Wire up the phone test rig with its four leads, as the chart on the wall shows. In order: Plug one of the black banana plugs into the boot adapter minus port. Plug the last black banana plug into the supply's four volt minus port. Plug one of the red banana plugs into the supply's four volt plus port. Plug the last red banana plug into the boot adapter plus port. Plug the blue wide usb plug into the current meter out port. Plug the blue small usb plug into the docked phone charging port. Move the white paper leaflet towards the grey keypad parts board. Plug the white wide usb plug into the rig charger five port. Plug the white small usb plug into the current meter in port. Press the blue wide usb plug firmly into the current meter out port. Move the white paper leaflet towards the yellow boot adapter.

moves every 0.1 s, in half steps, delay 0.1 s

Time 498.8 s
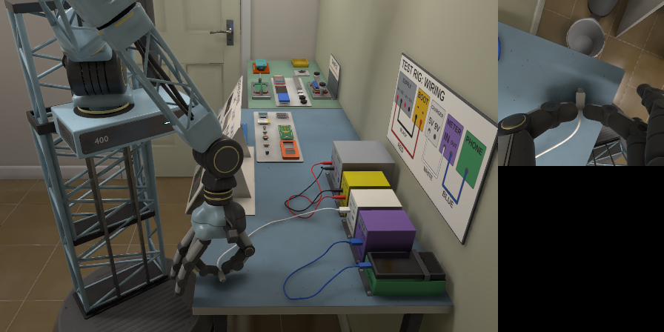C530 R484668422500599484405495468006t500484658i530594676m500512660r470595676e422502429

R516506472498464498500
R516508472498466498500
R515510476498474500500
R513514479500484500500
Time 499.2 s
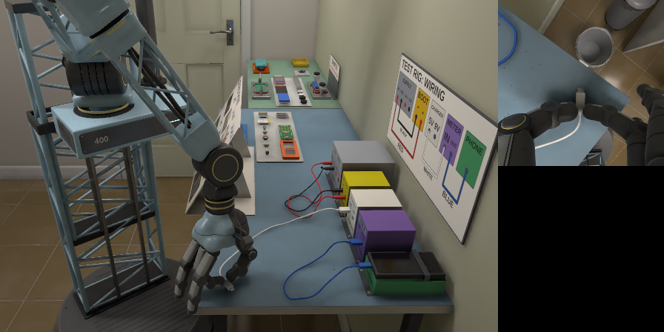C530 R487670417504599484417495445006t500484658i530594676m500512660r470595676e420505426

R510512487
hold
hold
hold
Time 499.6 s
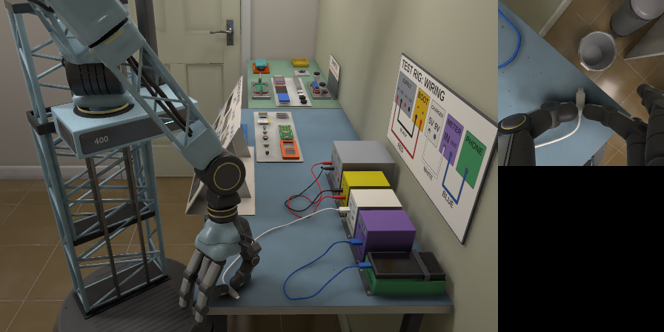C530 R489671414505599485421495439006t500483658i530594676m500512660r470595676e420507424

Rt500504498m500495497
Rt500501499m500499499
Rt500499500m500501500
hold
Rt500498500m500501500
Rt500498500m500502500
Rt500497500m500503500
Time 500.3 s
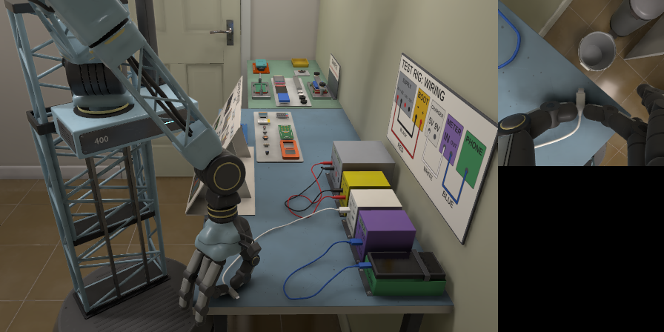C530 R489672414505599485421495439007t500483658i530594676m500513660r470595676e420507424

hold
Rt500499500i500514493m500502500r500514493
Ri500517491r500520489
Ri500517490r500520488
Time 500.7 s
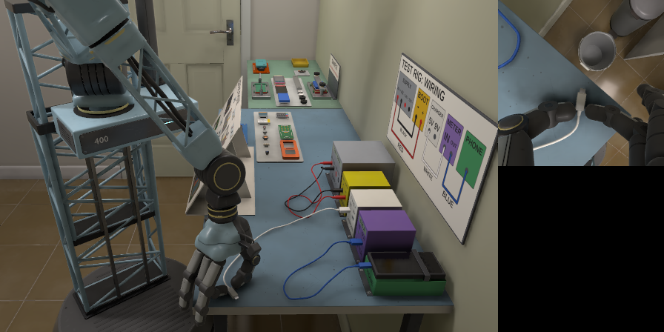C530 R489672414505599485421495439012t500480658i530596675m500516660r470598675e420508424

Rt500501500i500516489r500516489
Ri500514490r500511491
Ri500510492
Ri500506495r500504496
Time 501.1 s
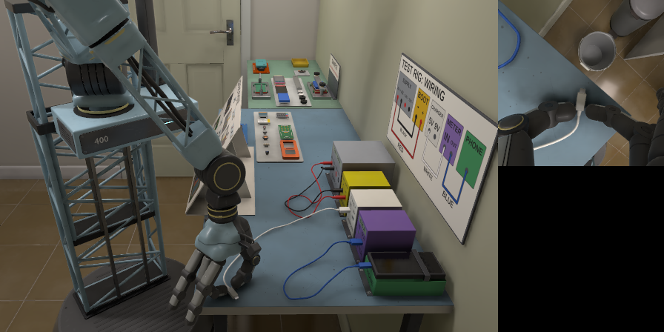C530 R489672414505599485421495439012t500481658i530618662m500516660r470620661e420507424

hold
R498500500496500498500
R498500500491500495500
R498498502487500490500
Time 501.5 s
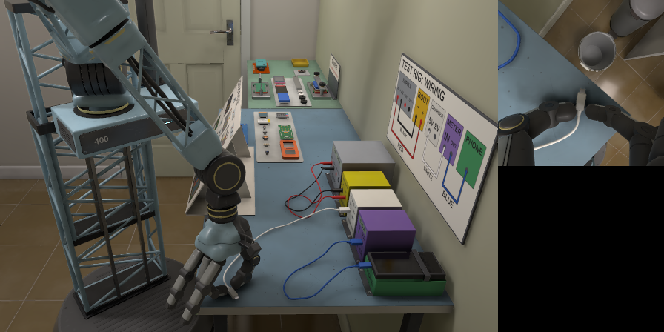C530 R489672414506599484421495439012t500481658i530624657m500516660r470624657e420507424

R498498504483500488500
R496500503482500486500
R498502504480502483500
R498502504478502481500
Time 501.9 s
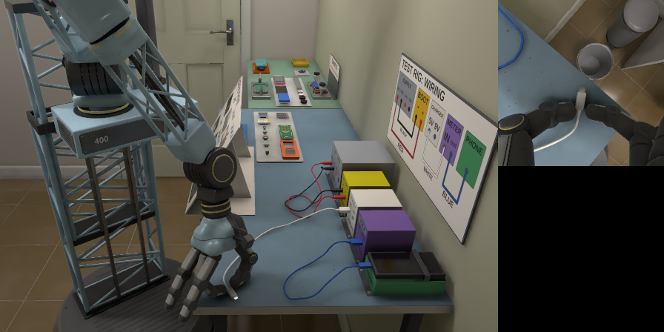C530 R488671414513596474421494440012t500481658i530625657m500516660r470624657e420506425

R498500502474502481500
R498500502472500481500
R500502504472500479500
R498502504474502479500
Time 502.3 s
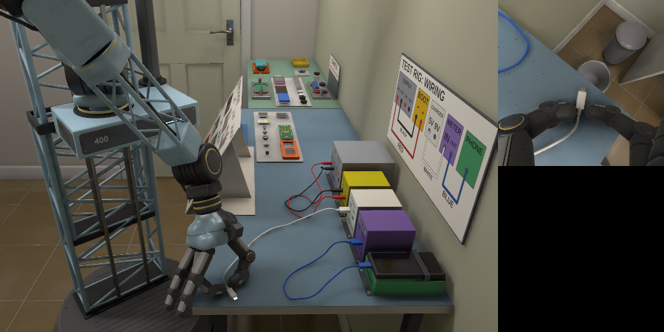C530 R488671414523589460419494441012t500481658i530625657m500516660r470624657e413514418

R498502504474502479500e469580454
R498502502474502479500
R498504502476502479500
R496504502478500481500
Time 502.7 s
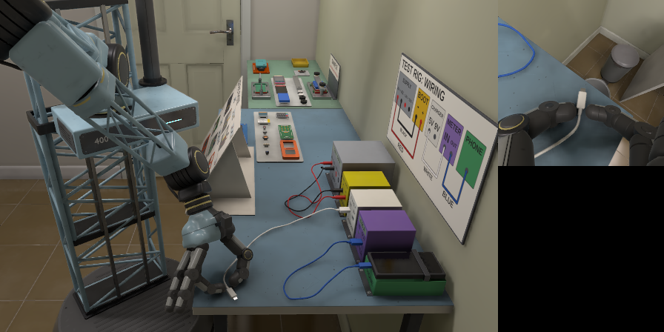C530 R488671414534577446418496443012t500481658i530625657m500516660r470624657e407528410

R498504502480500485500
R498504502481500488500
R498502500485502488500
R498502500489502491500
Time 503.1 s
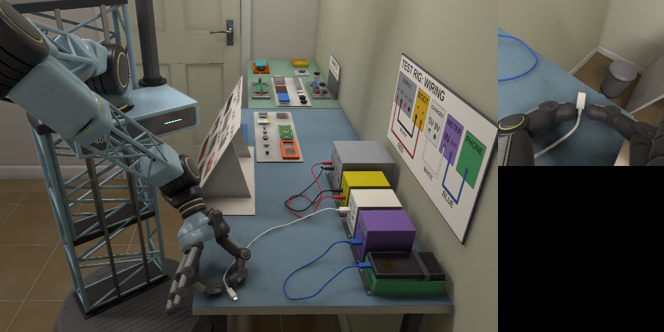C530 R488671414543562435418497443012t500481658i530625657m500516660r470624657e406541404

R498502500
hold
hold
hold
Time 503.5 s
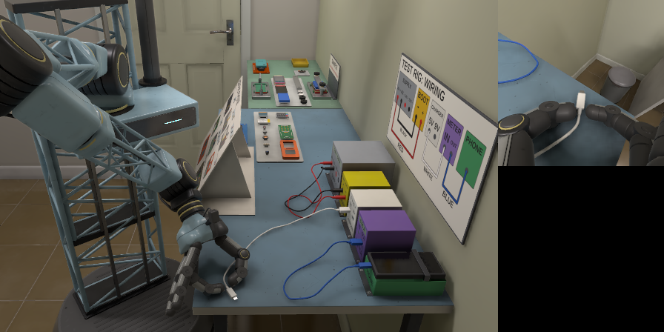C530 R488671414545557431417498444012t500481658i530625657m500516660r470624657e406546403

R500500500500508500500
R502500500500516500500t500501500m500499500
R502502498500514500500t500505500m500495500
hold
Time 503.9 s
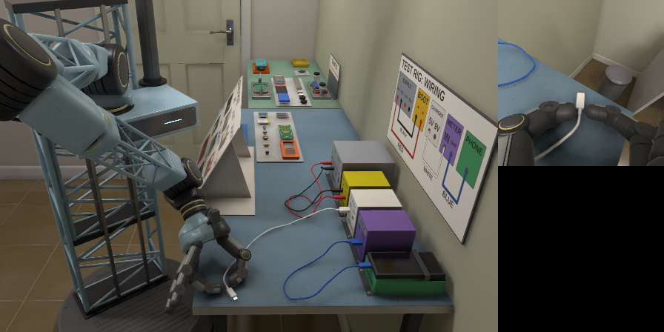C530 R488671415540558429414498450011t500482657i530625657m500516660r470624657e408547402

R498500498500502500500m500495500
R500500500t500499500m500499500
Rt500500499i500498501m500497498r500499502
Rt500502498i500493506m500494496r500495505
